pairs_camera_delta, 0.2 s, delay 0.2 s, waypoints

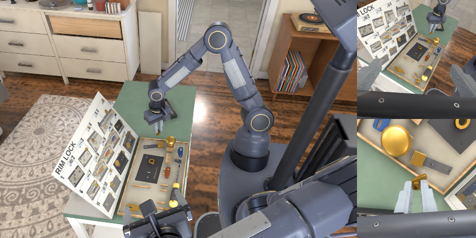R -94 47 1186, -3 72 69, -82 38 -43, 12. L -58 196 598, -23 -22 95, 94 -29 17, 110. Base. Camera 948, 3 -72 -69

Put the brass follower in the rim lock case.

R: position x=+10 y=-76 z=+94 rotation rx=-0.1 ry=+12.2 rz=+11.6 grip=-12 | L: position x=+0 y=+0 z=+0 rotation rx=+0.0 ry=+0.0 rz=+0.0 | base forward=+0 left=+0 turn_left=+0.1
